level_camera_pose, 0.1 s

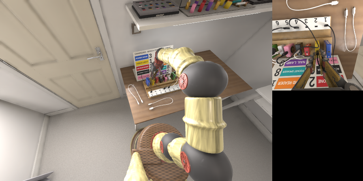R 164 678 554, -3 99 11, -97 0 -26, 9. Base. Camera 816, 0 86 51, 100 0 0
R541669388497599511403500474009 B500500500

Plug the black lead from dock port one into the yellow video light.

R541669388497599511403500474001
